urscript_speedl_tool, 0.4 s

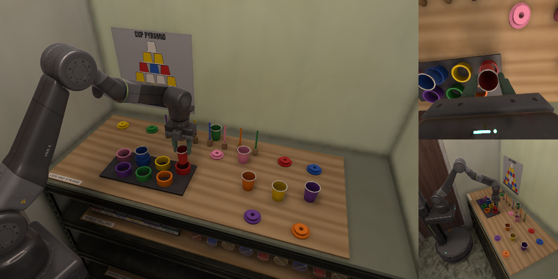R -111 707 878, 0 100 1, 95 0 -32, 46. Base. Camera 826, 0 60 80, 100 1 0

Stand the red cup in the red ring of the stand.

speedl(in_tool([-0.019, 0.001, 0.002, 0.00, 0.00, 0.00]), a=5)
rq_move(152)
set_base([0.000, 0.000, 0.000])
